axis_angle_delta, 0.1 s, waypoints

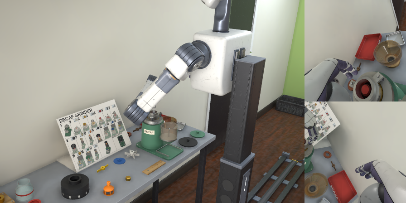R 450 -301 396, 0 0 -100, 87 50 0, 96, tips 15 -12 123, 21 106 124, 4 106 125, -13 107 122, -28 104 102. L 450 -17 253, 0 0 -100, -74 67 0, 74, tips 15 -3 124, 24 -92 126, 6 -92 125, -10 -40 66, -21 -39 60. Base. Camera -642 1353 961, 58 -73 -36, -77 -63 3

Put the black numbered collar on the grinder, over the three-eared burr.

right position: 0.0 0.1 0.1; rotation: -0.31 -0.95 0.01 0.6; thumb: 0.0 0.0 0.0; index: 0.0 0.0 0.0; ring: 0.0 0.0 0.0
left position: -0.2 5.0 0.0; rotation: 0.00 0.00 1.00 4.5; gripper: 7.5; thumb: 0.0 0.1 0.0; index: 0.0 0.0 0.0; middle: 0.0 0.0 0.0; ring: 0.0 0.0 0.0; little: 0.0 0.0 0.0
base: 0.0 0.0 0.0
